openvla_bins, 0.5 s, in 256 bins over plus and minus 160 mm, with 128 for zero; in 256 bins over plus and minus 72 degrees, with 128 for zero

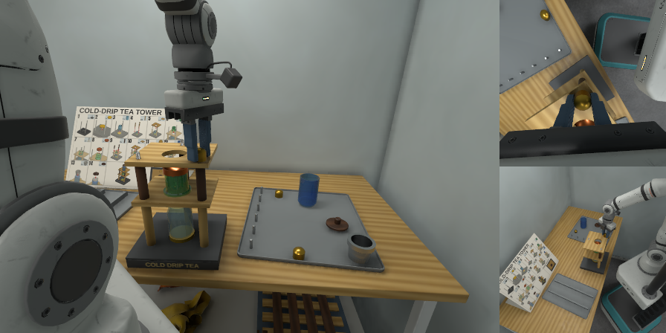R -101 -28 504, -2 93 36, -51 30 -80, 26. Base. Camera 414, 2 -93 -37

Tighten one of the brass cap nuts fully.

128 128 128 127 216 162 0 128 128 128
